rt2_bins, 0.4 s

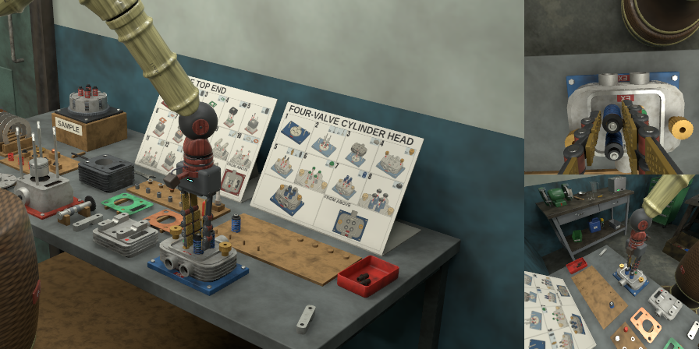R 548 90 97, 0 0 -100, -75 66 0, 27. Base. Camera 596 -1530 929, 5 92 -38, 100 -4 3

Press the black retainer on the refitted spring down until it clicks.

0 127 128 143 128 128 128 202 128 128 128
